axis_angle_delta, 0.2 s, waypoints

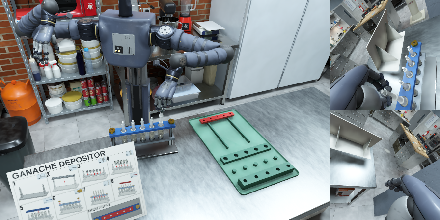R 379 -270 402, 0 0 -100, 100 0 0, 96, tips 15 -12 123, 21 106 124, 4 106 125, -13 107 122, -28 104 102. L 478 283 249, 5 0 -100, -94 35 -5, 3, tips 15 -36 124, 24 -56 125, 6 -53 125, -10 -43 56, -22 -42 51. Base. Camera 1350 443 914, -79 -13 -60, -18 98 2

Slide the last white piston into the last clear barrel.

right position: 0.0 0.0 0.0; thumb: 0.0 0.0 0.0; ring: 0.0 0.0 0.0
left position: 0.0 0.0 -0.4; gripper: 0.0; thumb: -0.1 -0.9 -0.3; index: -0.1 0.6 -0.2; middle: 0.0 0.5 -0.2; ring: 0.0 0.0 0.0; little: 0.1 0.1 0.0
base: 0.0 0.0 0.0
